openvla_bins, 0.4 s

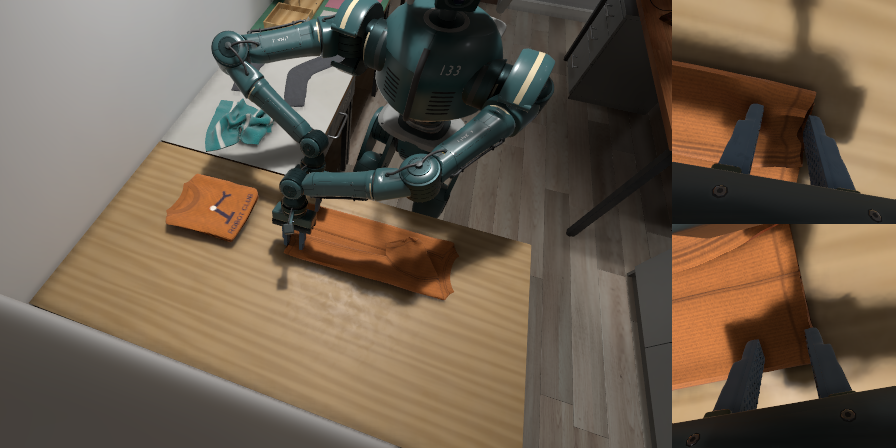R -79 -59 1025, -10 74 67, -95 -28 15, 36. L -121 54 965, -9 73 67, -95 -27 17, 36. Base. Camera 1673, 1 -50 -87

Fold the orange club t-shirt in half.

129 130 131 128 128 128 85 128 130 131 128 128 128 83 128 128 128
